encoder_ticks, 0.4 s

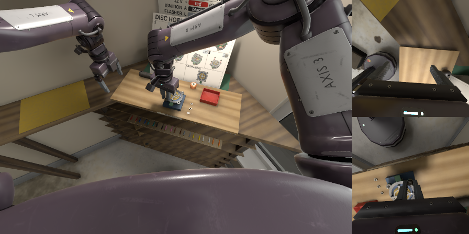R joints 114 -4 -135 78 -48 32 -154, 535 5 78, 0 0 -100, 52 85 0, 15. L joints 108 22 -130 61 -68 30 15, 625 248 113, 0 0 -100, 92 -39 0, 110. Torso joints 755. Base. Camera 125 -5 590, 50 -5 -86, -9 -100 0
3342,2006,511,2932,1505,2413,294,15,3276,2303,566,2738,1271,2390,2221,110,755,0,0,2048

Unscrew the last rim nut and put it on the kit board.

3303,2033,577,2914,1422,2372,558,15,3276,2302,566,2737,1271,2390,2221,110,755,0,0,2048
